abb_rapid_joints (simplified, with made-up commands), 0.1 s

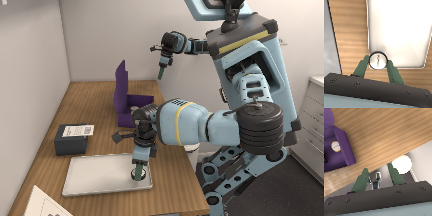R joints 90 54 -58 132 73 -103 68, 425 -235 950, 22 0 -98, 2 -100 0, 51. L joints 80 91 -68 118 80 -71 34, 391 469 860, 12 0 -99, 7 -100 1, 47. Torso joints 411. Base. Camera 252 1070 1409, 11 -89 -45, -99 -14 4
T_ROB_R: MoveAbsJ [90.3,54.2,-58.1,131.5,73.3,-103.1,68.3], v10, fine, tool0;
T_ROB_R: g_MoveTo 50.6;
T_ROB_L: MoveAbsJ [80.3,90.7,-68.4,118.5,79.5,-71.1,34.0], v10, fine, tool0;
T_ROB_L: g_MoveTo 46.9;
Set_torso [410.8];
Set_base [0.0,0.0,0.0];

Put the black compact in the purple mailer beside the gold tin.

T_ROB_R: MoveAbsJ [90.3,54.2,-58.1,131.4,73.3,-103.1,68.2], v10, fine, tool0;
T_ROB_L: MoveAbsJ [83.8,89.8,-63.4,120.5,83.1,-79.1,35.6], v300, fine, tool0;
T_ROB_L: g_MoveTo 37.9;
Set_base [-0.1,-0.1,0.0];
